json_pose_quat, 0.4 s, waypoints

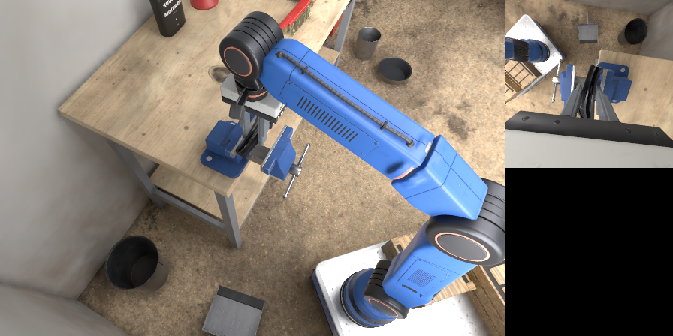R 605 -475 165, 0 -1 -100, 70 -71 1, 33. Camera 723 -45 825, -12 -46 -88, -96 29 -3
{"arm": {"position": [0.605, -0.475, 0.165], "rotation": [0.003, 0.925, 0.379, 0.000], "gripper": 0.033}}

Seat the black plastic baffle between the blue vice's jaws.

{"arm": {"position": [0.609, -0.467, 0.152], "rotation": [0.002, 0.925, 0.380, 0.003], "gripper": 0.024}}
